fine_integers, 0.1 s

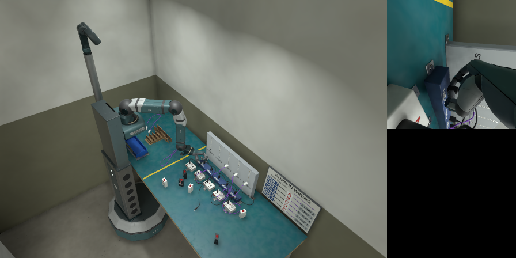R 427 -425 36, -1 -75 -66, 100 -6 5, 3, tips 14 34 106, 18 60 110, 6 45 62. Base. Camera -580 -1473 1617, 49 58 -65, 77 -64 1
42665,-42463,3610,17738,16394,-7557,308,1375,3445,10602,1803,6033,10976,638,4472,6241,0,0,0

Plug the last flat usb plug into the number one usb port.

42418,-42304,3382,17759,16447,-7596,0,1475,3745,10502,1903,5633,10876,636,4470,6250,17,0,-4
